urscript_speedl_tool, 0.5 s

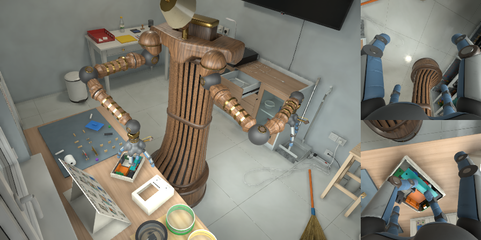R -211 1200 1092, 0 100 1, -27 1 -96, 30, tips 0 -24 178, 116 0 177, 0 25 178, -116 0 177. L 750 1068 1276, 0 100 0, 23 0 -97, 195, tips 0 110 179, 110 0 179, 0 -110 179, -110 0 179. Base. Camera 1279, 4 62 79, 100 -6 0

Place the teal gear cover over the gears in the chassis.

speedl(in_tool([-0.001, -0.001, 0.006, 0.00, 0.00, 0.00]), a=5) # right
rq_move(235) # right
set_thumb([0.000, 0.000, 0.000]) # right
set_index([0.000, 0.000, 0.000]) # right
set_middle([0.000, 0.000, 0.000]) # right
set_ring([0.000, 0.000, 0.000]) # right
speedl(in_tool([0.000, 0.000, 0.000, 0.00, 0.00, 0.00]), a=5) # left
rq_move(0) # left
set_thumb([0.000, 0.000, 0.000]) # left
set_index([0.000, 0.000, 0.000]) # left
set_middle([0.000, 0.000, 0.000]) # left
set_ring([0.000, 0.000, 0.000]) # left
set_base([0.000, 0.000, 0.000])
